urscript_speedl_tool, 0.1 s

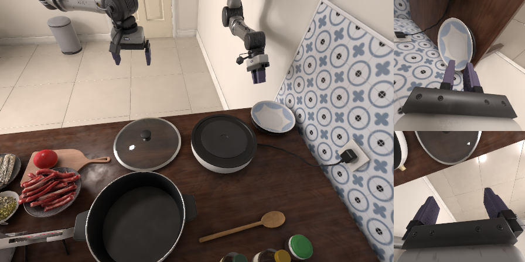R -204 398 628, 0 100 0, -100 0 -5, 94. L 307 555 744, 20 72 -67, -30 69 66, 21. Base. Camera 705, 3 78 62, 100 -4 0

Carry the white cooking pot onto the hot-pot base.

speedl(in_tool([0.080, 0.033, 0.101, 0.00, -0.01, 0.71]), a=5) # right
rq_move(0) # right
speedl(in_tool([0.179, -0.027, -0.016, -0.47, 0.29, -0.10]), a=5) # left
rq_move(100) # left
set_base([0.000, 0.000, 0.00])
